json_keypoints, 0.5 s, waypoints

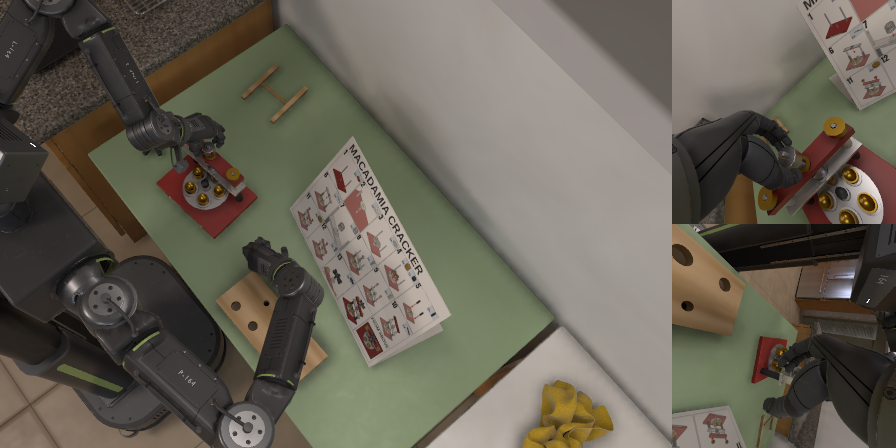R 380 -247 155, 58 41 -71, -66 74 -11, 44, tips 13 11 104, 20 67 106, 5 68 106, -8 34 55, -18 32 50. L 424 7 193, -1 -1 -100, -100 6 1, 31, tips 12 -17 105, 20 -61 106, 6 -61 105, -8 -34 56, -18 -32 49. Base. Camera 155 -612 1550, 25 21 -94, 74 -67 4
{"right": {"points": [310.7, -295.3, 240.1, 401.4, -270.5, 159.0, 358.9, -222.6, 151.7], "thumb": [12.8, 10.7, 104.4], "index": [20.0, 67.3, 105.7], "middle": [4.9, 68.1, 105.7], "ring": [-8.5, 33.8, 55.2], "little": [-18.1, 32.5, 50.0]}, "left": {"points": [425.6, 8.4, 313.4, 399.0, 8.5, 193.7, 449.6, 5.7, 193.1], "thumb": [12.4, -17.4, 104.8], "index": [19.9, -60.7, 105.5], "middle": [5.6, -60.5, 105.0], "ring": [-8.1, -33.8, 55.5], "little": [-17.6, -32.1, 49.4]}, "base": [0.0, 0.0, 0.000]}

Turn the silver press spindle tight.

{"right": {"points": [310.6, -295.9, 239.9, 401.3, -270.9, 158.8, 358.9, -223.1, 151.6], "thumb": [12.4, 11.3, 104.4], "middle": [4.9, 68.2, 105.6], "ring": [-8.5, 33.8, 54.5], "little": [-17.9, 32.4, 50.1]}, "left": {"points": [424.2, 6.6, 313.9, 410.6, -15.3, 194.0, 437.0, 28.2, 193.9], "thumb": [12.5, -16.9, 104.8], "index": [19.9, -60.5, 105.5], "middle": [5.7, -61.4, 105.0], "ring": [-8.1, -33.8, 55.3], "little": [-17.6, -33.1, 50.3]}, "base": [0.1, -0.2, 0.000]}
